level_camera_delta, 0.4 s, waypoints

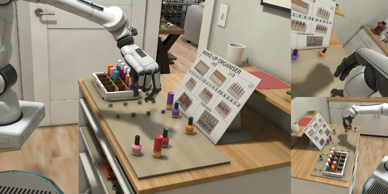R 32 502 1167, -1 100 1, 85 1 -53, 34, tips 21 38 177, 34 94 178, 9 94 178, -14 57 94, -30 56 85. Camera 668, 3 40 92, 100 -8 0

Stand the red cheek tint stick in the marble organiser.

R548507358499503500499t500500500r500500500l500500499
